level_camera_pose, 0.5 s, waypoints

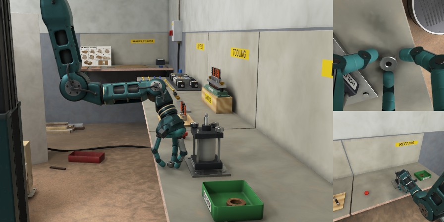R 13 416 1224, 0 100 0, -68 0 73, 37, tips 0 -27 152, 23 13 152, -23 13 152. Base. Camera 433, 0 20 98, 100 1 0
R503604556500600500432500573037t500500500i500500500m500500500 B500500500

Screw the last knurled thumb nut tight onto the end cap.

R503604556500600500432500573025t500507500i495497500m506497500
